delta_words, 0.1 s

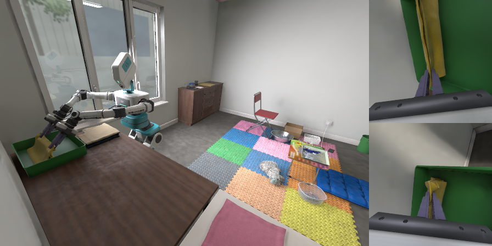R -1055 612 1021, -46 67 -59, 41 74 53, 9. L -878 611 884, -45 67 -59, 41 74 53, 9. Base. Camera 1478, 1 41 91, 100 -3 0

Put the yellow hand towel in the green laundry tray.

R right 9 down 17 away 12 tipaway 2 tipright 2 close 1 L right 9 down 16 away 12 tipaway 2 tipright 2 close 1 B500500500
